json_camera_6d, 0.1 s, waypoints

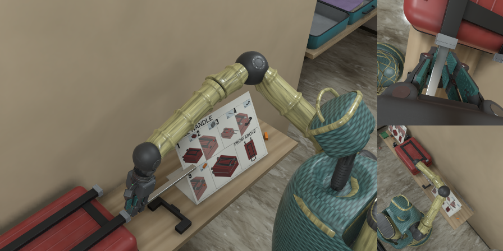R -178 267 1462, -23 75 62, -69 -57 44, 21. Camera 1412, 1 -73 -68
{"arm": {"position": [-0.178, 0.267, 1.462], "rotation": [-0.686, 0.324, -0.652, -0.690, -0.574, 0.441], "gripper": 0.021}}

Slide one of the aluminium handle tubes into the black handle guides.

{"arm": {"position": [-0.178, 0.267, 1.462], "rotation": [-0.685, 0.321, -0.654, -0.689, -0.576, 0.439], "gripper": 0.036}}
